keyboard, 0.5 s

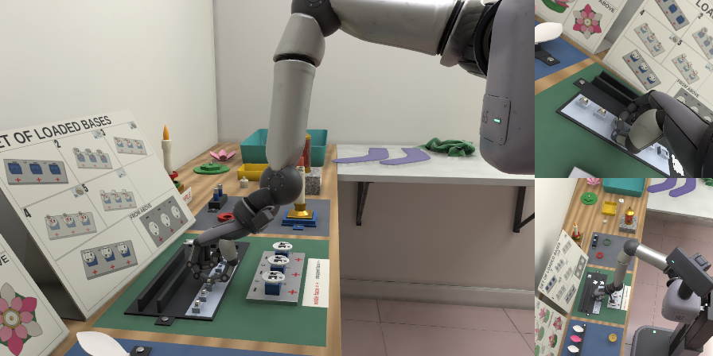R -99 339 632, -13 96 -26, -97 -7 25, 0, tips 15 30 90, 16 44 92, 5 37 54, -8 35 49. Base. Camera 353, 0 25 97, 100 1 0

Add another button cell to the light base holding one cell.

> r13
